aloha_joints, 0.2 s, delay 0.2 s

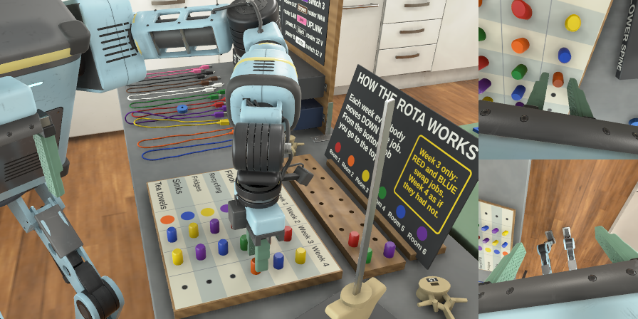R joints 151 27 -94 94 -64 97 -113, 492 -109 1043, 0 0 -100, 0 -100 0, 110. L joints -46 143 64 94 98 -71 113, 555 219 796, 0 0 -100, 87 -50 0, 30. Torso joints 326. Base. Camera 917 -196 1307, -60 62 -51, 72 69 -1
[-0.803, 2.489, 1.116, 1.635, 1.715, -1.236, 1.969, 0.28, 2.630, 0.479, -1.649, 1.647, -1.123, 1.686, -1.964, 1.00, 0.326, 0.000, 0.000, 0.000]

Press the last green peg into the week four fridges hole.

[-0.759, 2.380, 1.119, 1.587, 1.748, -1.295, 1.808, 0.28, 2.630, 0.478, -1.649, 1.646, -1.123, 1.687, -1.964, 1.00, 0.326, 0.000, 0.000, 0.000]
